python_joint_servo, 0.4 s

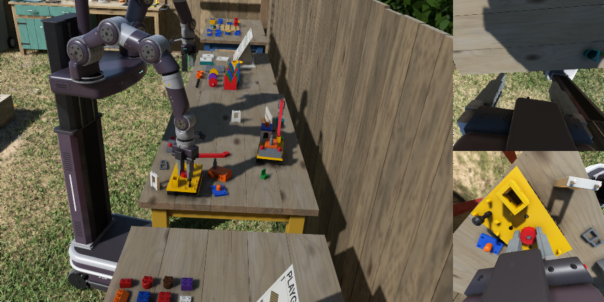R joints 5 59 34 69 1 18 100, 467 -223 865, 0 0 -100, -96 27 0, 32. L joints 66 21 30 101 0 27 -66, 209 515 1070, 0 0 -100, 0 -100 0, 94. Torso joints 877. Base. Camera 953 -1505 1677, -22 86 -46, 96 26 4
right.servo_j([0.088, 1.034, 0.599, 1.202, 0.014, 0.306, 1.748])
right.gripper.move(0.032)
left.servo_j([1.145, 0.371, 0.529, 1.769, -0.001, 0.474, -1.145])
left.gripper.move(0.094)
torso.move(0.877)
base.move(0.000, 0.000, 0.000)

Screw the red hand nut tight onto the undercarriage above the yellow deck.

right.servo_j([0.091, 1.044, 0.592, 1.193, 0.021, 0.323, 1.744])
right.gripper.move(0.047)
left.servo_j([1.145, 0.371, 0.530, 1.769, 0.000, 0.473, -1.145])
